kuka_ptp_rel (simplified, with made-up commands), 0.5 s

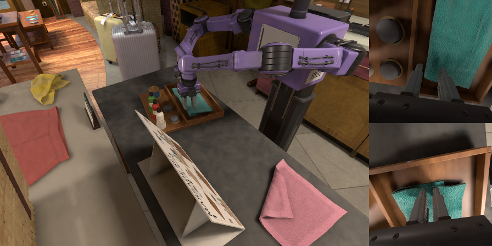R joints 53 69 116 119 -71 -107 -2, 428 -279 38, -1 0 -100, -99 12 1, 14. L joints 101 -8 63 66 89 83 -54, 501 -100 64, 0 0 -100, -99 12 0, 33. Torso joints 739. Base. Camera 880 584 673, -33 -65 -68, -88 48 -2

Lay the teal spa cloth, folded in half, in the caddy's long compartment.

R: PTP_REL {A1 0.80, A2 -0.86, A3 -0.33, A4 -2.00, A5 0.21, A6 -0.15, A7 -1.09}
L: PTP_REL {A1 -0.02, A2 -0.02, A3 0.00, A4 -0.05, A5 0.00, A6 0.01, A7 -0.03}
